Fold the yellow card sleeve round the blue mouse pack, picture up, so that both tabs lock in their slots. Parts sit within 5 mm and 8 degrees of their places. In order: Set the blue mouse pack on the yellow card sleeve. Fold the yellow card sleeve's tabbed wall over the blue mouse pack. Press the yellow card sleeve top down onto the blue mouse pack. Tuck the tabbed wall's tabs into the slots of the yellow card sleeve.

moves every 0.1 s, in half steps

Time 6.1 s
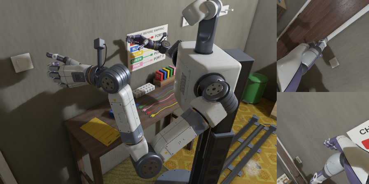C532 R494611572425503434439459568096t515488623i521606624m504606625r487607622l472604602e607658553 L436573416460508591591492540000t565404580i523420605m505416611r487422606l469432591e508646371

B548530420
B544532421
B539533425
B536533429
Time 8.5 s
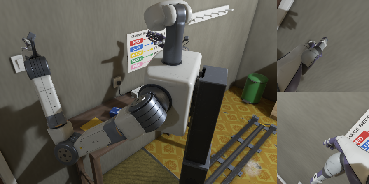C532 R522601566412474460469468590096t515488623i521606624m504606625r487607622l472604602e598670502 L397581463517514597599497483000t565404580i523420605m505416611r487422606l469432591e438650386

R508456488471458535500e468518527 L495568543488520513500
R513460489472456532500e471512526 L499572541487520511500
R513462489471454530500 L500572539487518511500
R515468490472452528500 L501574536489518511500
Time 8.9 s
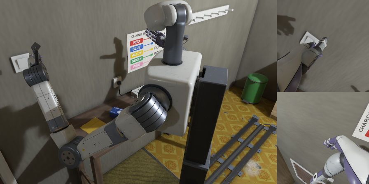C532 R525590562440443444445478581096t515488623i521606624m504606625r487607622l472604602e592673507 L397598472529526592595504469000t565404580i523420605m505416611r487422606l469432591e441654386

R515472490473452525500 L502574533489518511500
R516476492474450523500 L503574531489518511500
R518478491474448521500 L505576530489518511500
R519482493475446518500e493498515 L507578529491518510500
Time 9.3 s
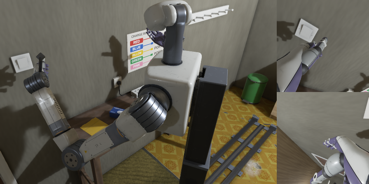C532 R530585560471425440423481561096t515488623i521606624m504606625r487607622l472604602e587674510 L398613479539535585590508456000t565404580i523420605m505416611r487422606l469432591e444657386

R517486494476446516500e499496513 L508578527491516510500
R515490494477446513500 L511576524491516510500
R515492494478444510500 L512576521489516511500
R511496496479444508500 L512578521488516509500
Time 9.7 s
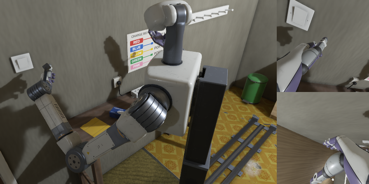C532 R534583560496416446408481535096t515488623i521606624m504606625r487607622l472604602e587674513 L400627483545542579584510447000t565404580i523420605m505416611r487422606l469432591e447661386

R509498496481442505500e508492514 L512578519490516508500
R505500496482442503500e514488514 L513580518490516508500
R502502495483442500500 L515578518491514510500
R499506496481442496500 L517578517491514510500
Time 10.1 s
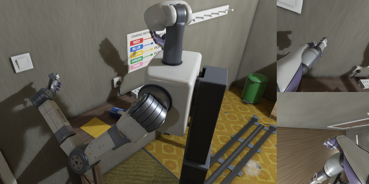C532 R536582559519409463402482494096t515488623i521606624m504606625r487607622l472604602e589672515 L404645487550551570576512436000t565404580i523420605m505416611r487422606l469432591e449663386

R496508495483442494500 L518578513491514510500e508508493
R492510495484442491500 L517578511490514508500e501502485
R487510494483442489500 L519578510490514508500e502502489
R482512492482444487500 L521578509493514509500
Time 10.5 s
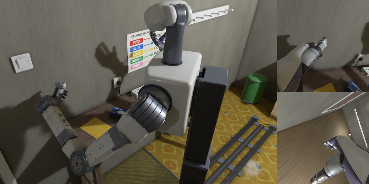C532 R534584559524404484411485458096t515488623i521606624m504606625r487607622l472604602e593669517 L408661489554558561569512428000t565404580i523420605m505416611r487422606l469432591e450664385

R477514491482444486500 L521578509493516509500
R473516491483444483500e527474513 L522578507492514507500
R470518490482444481500e528470517 L524578506490514508500
R465520488481446479500e528470517 L524578506490514508500
